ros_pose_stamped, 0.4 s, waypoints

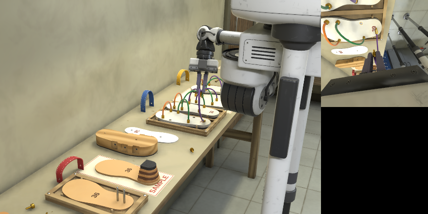R 515 -413 169, -8 42 -90, -98 -19 0, 11. Base. Camera 20 924 659, 42 -83 -37, -89 -45 0
pose: {position: {x: 0.5150, y: -0.4130, z: 0.1685}, orientation: {x: -0.752, y: 0.620, z: 0.172, w: 0.141}}
gripper: {position: 0.0106}
base: {forward: 0.0000, left: 0.0000, turn_left: 0.000}

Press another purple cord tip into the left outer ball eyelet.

pose: {position: {x: 0.5608, y: -0.3702, z: 0.1262}, orientation: {x: -0.745, y: 0.614, z: 0.200, w: 0.167}}
gripper: {position: 0.0000}
base: {forward: 0.0000, left: 0.0001, turn_left: 0.000}
